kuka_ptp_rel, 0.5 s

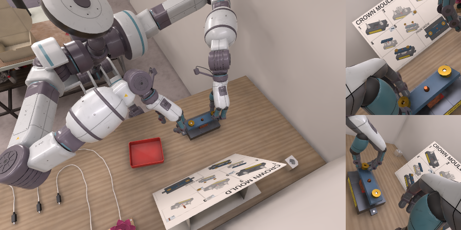R joints 129 31 -73 124 68 -89 66, 624 66 152, 0 0 -100, 91 41 0, 44, tips 22 26 153, 34 90 155, 9 90 154. L joints 3 115 33 122 88 -44 33, 674 295 89, -1 -1 -100, -93 36 1, 18, tips 22 -37 153, 34 -76 154, 8 -76 154. Torso joints 283. Base. Camera 945 -183 854, -42 34 -84, 61 79 2

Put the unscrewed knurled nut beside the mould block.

L: PTP_REL {A1 -0.50, A2 8.86, A3 0.40, A4 4.28, A5 -14.59, A6 -17.13, A7 51.08}
L: GRIP(2.8)
L: SET_thumb({thumb_x 0.0, thumb_y -6.8, thumb_z -2.9})
L: SET_index({index_x -0.1, index_y 2.3, index_z -1.1})
L: SET_middle({middle_x 0.3, middle_y 3.0, middle_z -1.0})
